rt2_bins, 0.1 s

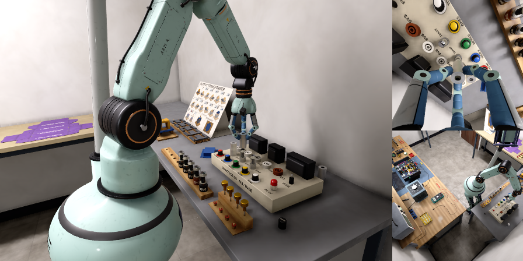R 406 120 165, -1 -3 -100, -38 92 -2, 21, tips 0 -19 146, 17 9 146, -15 9 146. Base. Camera -104 -574 493, 39 86 -33, 90 -43 -5

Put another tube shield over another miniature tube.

0 128 128 123 128 128 128 243 128 128 128 128 128 128 128 128 128 128 128 128
